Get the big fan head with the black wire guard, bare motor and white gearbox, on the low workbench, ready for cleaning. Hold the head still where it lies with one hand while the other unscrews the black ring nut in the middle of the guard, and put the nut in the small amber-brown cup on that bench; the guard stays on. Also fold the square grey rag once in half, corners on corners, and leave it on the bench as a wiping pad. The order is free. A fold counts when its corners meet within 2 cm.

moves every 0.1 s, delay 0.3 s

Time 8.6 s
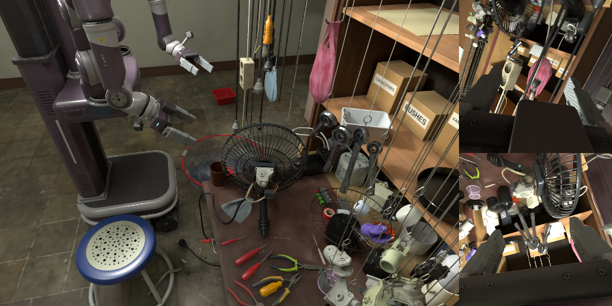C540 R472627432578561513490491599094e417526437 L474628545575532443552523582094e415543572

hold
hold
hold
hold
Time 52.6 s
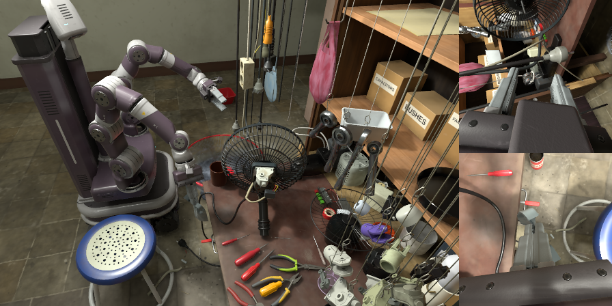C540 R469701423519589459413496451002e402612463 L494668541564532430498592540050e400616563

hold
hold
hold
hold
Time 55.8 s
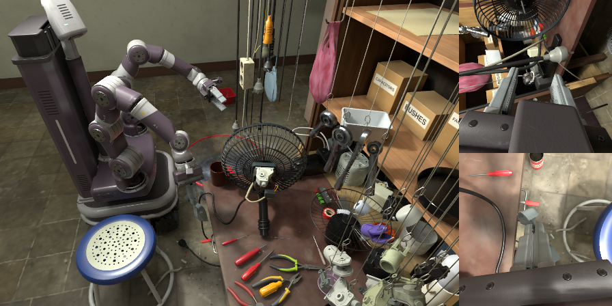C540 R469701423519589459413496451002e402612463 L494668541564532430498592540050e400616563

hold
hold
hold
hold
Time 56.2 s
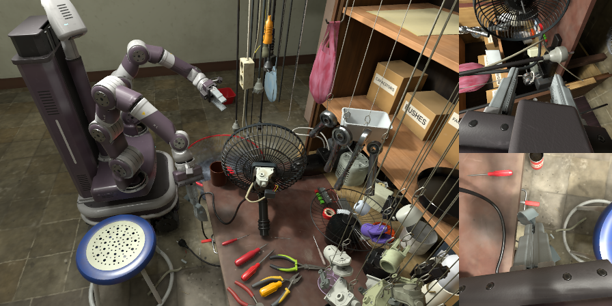C540 R469701423519589459413496451002e402612463 L494668541564532430498592540050e400616563

hold
hold
hold
hold
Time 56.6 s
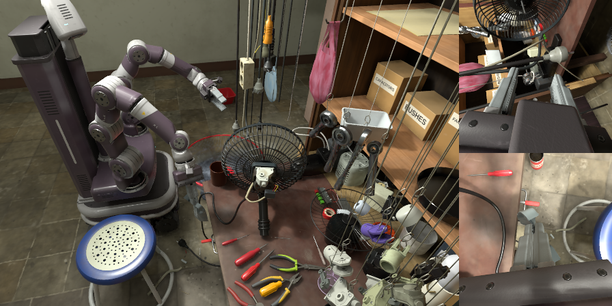C540 R469701423519589459413496451002e402612463 L494668541564532430498592540050e400616563

hold
hold
hold
hold
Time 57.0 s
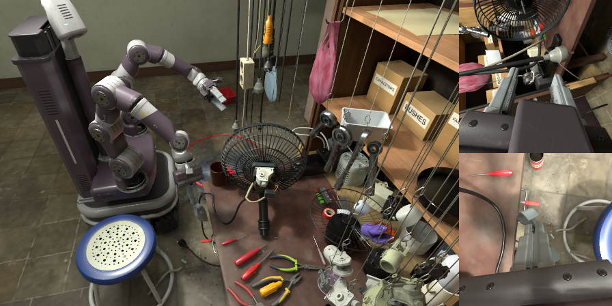C540 R469701423519589459413496451002e402612463 L494668541564532430498592540050e400616563

hold
hold
hold
hold
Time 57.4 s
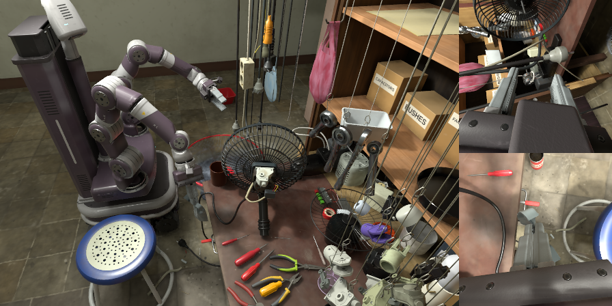C540 R469701423519589459413496451002e402612463 L494668541564532430498592540050e400616563

hold
hold
hold
hold
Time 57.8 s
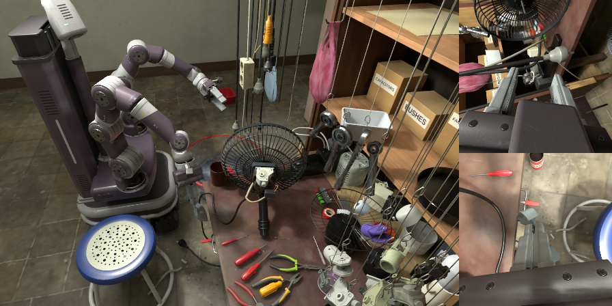C540 R469701423519589459413496451002e402612463 L494668541564532430498592540050e400616563

hold
hold
hold
hold
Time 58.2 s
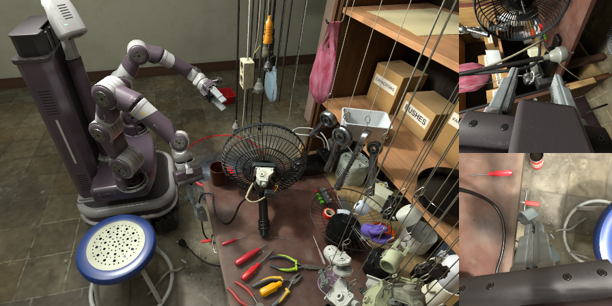C540 R469701423519589459413496451002e402612463 L494668541564532430498592540050e400616563

hold
hold
hold
hold
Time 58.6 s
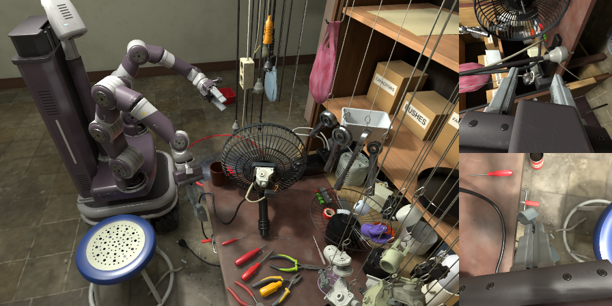C540 R469701423519589459413496451002e402612463 L494668541564532430498592540050e400616563

hold
hold
hold
hold
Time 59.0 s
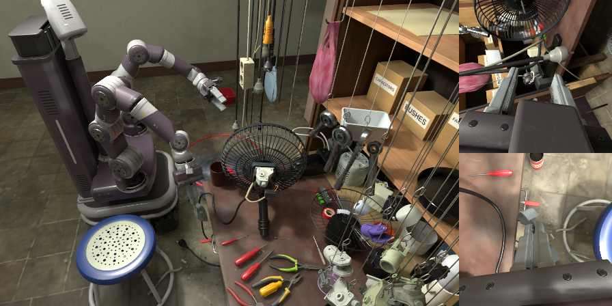C540 R469701423519589459413496451002e402612463 L494668541564532430498592540050e400616563

hold
hold
hold
hold
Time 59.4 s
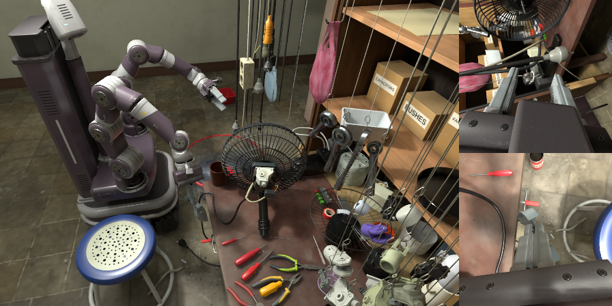C540 R469701423519589459413496451002e402612463 L494668541564532430498592540050e400616563

hold
hold
hold
hold
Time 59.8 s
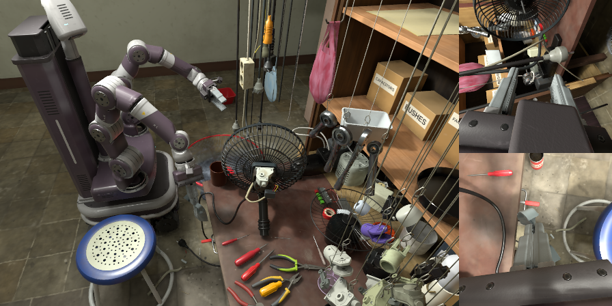C540 R469701423519589459413496451002e402612463 L494668541564532430498592540050e400616563

hold
hold
hold
hold
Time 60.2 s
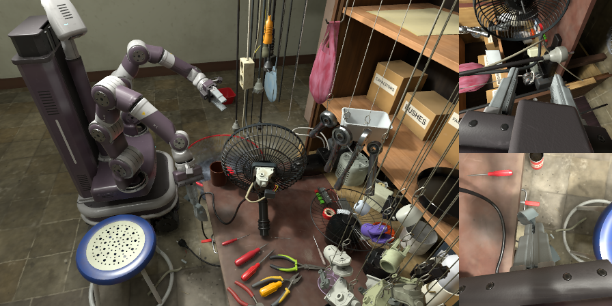C540 R469701423519589459413496451002e402612463 L494668541564532430498592540050e400616563

hold
hold
hold
hold
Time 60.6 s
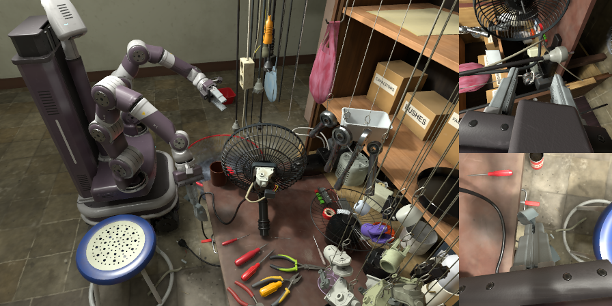C540 R469701423519589459413496451002e402612463 L494668541564532430498592540050e400616563

hold
hold
hold
hold
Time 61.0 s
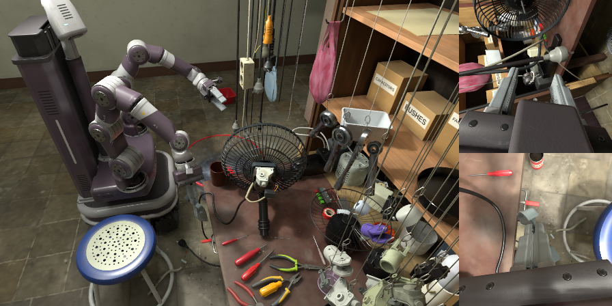C540 R469701423519589459413496451002e402612463 L494668541564532430498592540050e400616563

hold
hold
hold
hold
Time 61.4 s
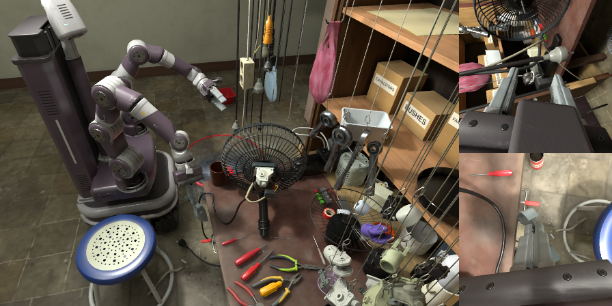C540 R469701423519589459413496451002e402612463 L494668541564532430498592540050e400616563

hold
hold
hold
hold
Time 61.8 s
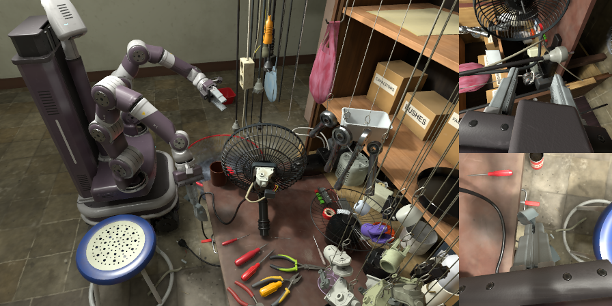C540 R469701423519589459413496451002e403612463 L494668541564532430498592540050e400616563

hold
hold
hold
hold
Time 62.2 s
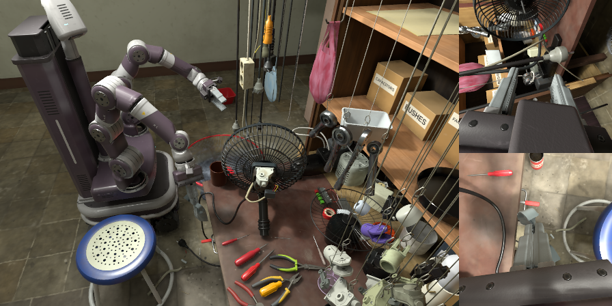C540 R469701423519589459413496451002e403612463 L494668541564532430498592540050e400616563

hold
R500502499501508500500
R499506499501515499500e514500496
R499507499501517499500e518498495 Le501499500
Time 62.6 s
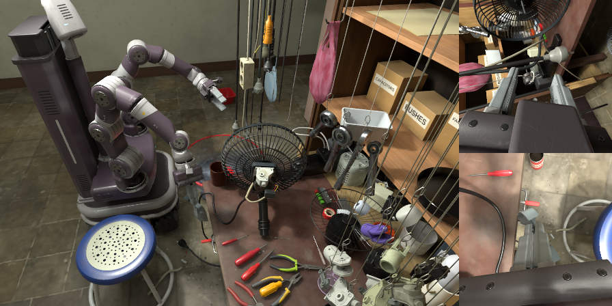C540 R469701423519589459413496451002e402612463 L494668541564532430498592540050e400616563

R499507499502517499500
R499507499502517500500
R499507499502517500500
R499507500502517499500
